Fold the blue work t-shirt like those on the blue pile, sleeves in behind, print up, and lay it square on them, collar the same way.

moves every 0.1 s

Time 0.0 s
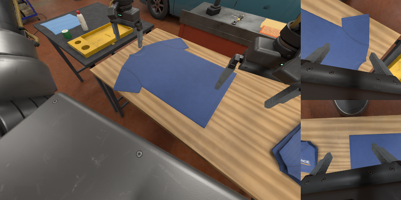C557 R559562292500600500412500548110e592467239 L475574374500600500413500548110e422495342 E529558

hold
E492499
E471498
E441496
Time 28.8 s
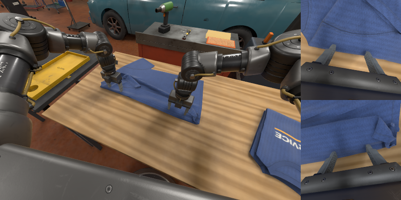C551 R536634336500600500591500458080e587539314 L443634379500600500591500458081e407538337 E512552

R500507499 L500506500
R500507500 L500507500
R500507500 L500508500
R500507500 L500508500
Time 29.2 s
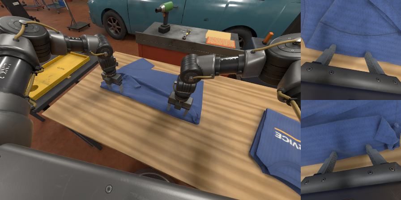C551 R536637336500600500591500458080e587541314 L443637379500600500591500458081e407540338 E512552

R500507500 L500507499
L500504499
hold
R500501500 L500502500500500500497
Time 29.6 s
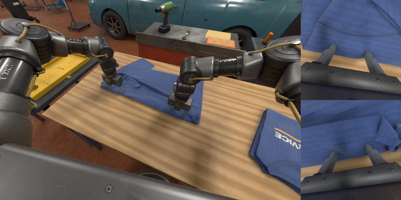C551 R536639336500600500591500458080e586543314 L443639379500600500591500458081e407541338 E512552

L500502500500500500490
L500501500500500500490
L500501500500500500490
L499502500500500500509
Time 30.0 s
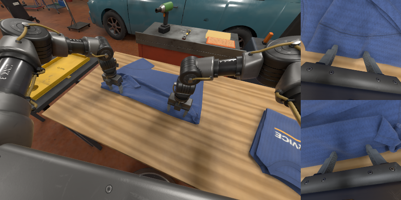C551 R536639336500600500591500458080e586543314 L443639379500600500591500458071e407541338 E512552

hold
hold
L500501500
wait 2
L499501499
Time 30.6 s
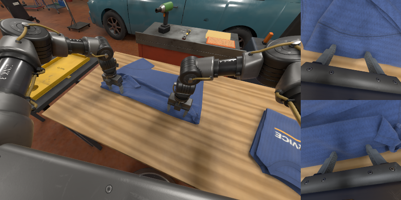C551 R536639336500600500591500458080e586543314 L443639379500600500591500458080e407541338 E512552

R499501499 L498501497
R498501497500499500500 L496501494500499500500
R497501496 L495501492
R497501495500498500500 L494501491499499500500
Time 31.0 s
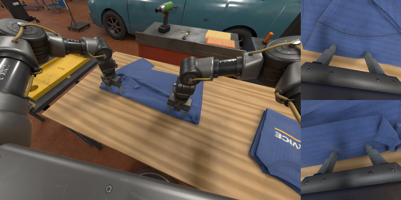C551 R535639335500600501591500459080e586543314 L442639377500600501591500459080e404541337 E512552

R497501495 L493501490499498500500
R497501495499498500500 L494501489500498500500
R496501495499498500500 L494501489500498500500
R496501494500498500500 L493501488500498500500
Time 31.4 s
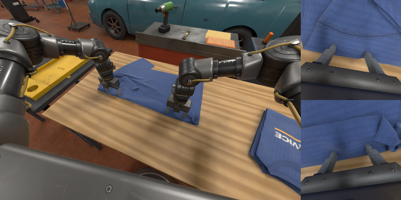C551 R534639333500600500592500461080e586543314 L440638373500600501592500461080e400541336 E512552

R497501493500498500500 L494502487500498500500
R497501493499498500500 L494501487499498500500
R497501493499498500500 L494501486499498500500
R497501493500498500500 L494502486500498500500
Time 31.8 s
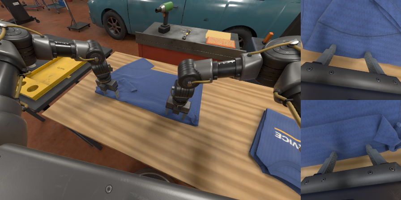C551 R533639331500600500593500464080e585543314 L437639368500600500593500464080e395541333 E512552

R498501492500498500500 L494501486500498500500
R498501492499498500500 L495501486499498500500
R498501492499498500500 L495502485499498500500
R498501492500498500500 L496501485499498500500
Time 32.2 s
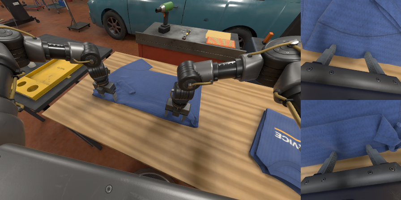C551 R532639328500600500594500466080e585543314 L436639362500600500594500466080e391541331 E512552

R498501491499498500500 L495501485499498501500
R499500490498498500500 L496501485498498501500
R499500491497498501500 L496501485497498501500e497497498
R500501491497498501500 L497501485497498501500
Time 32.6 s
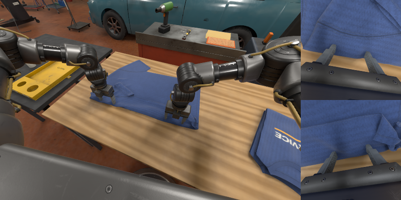C551 R532639324499600498595500469080e586543314 L434639356499600498595500469080e389540330 E512552

R500501491497498501500 L498501484497498501500
R501500490497498500500 L498501484497498501500
R501500490497499500500 L499501484497499501500
R502500490497499501500 L500501484497499501500
